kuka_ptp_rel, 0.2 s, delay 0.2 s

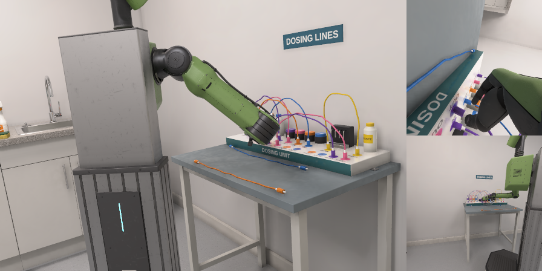R joints -15 48 110 -29 -26, 512 -427 888, 62 -67 -42, 73 69 -3, 12, tips 15 28 124, 15 66 125, 7 44 74, -10 40 66. Torso joints 696. Base. Camera -1052 -423 1220, 97 17 -19, 15 -98 -9

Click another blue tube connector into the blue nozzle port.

PTP_REL {A1 0.51, A2 2.86, A3 4.45, A4 -11.48, A5 11.16}
GRIP(11.4)
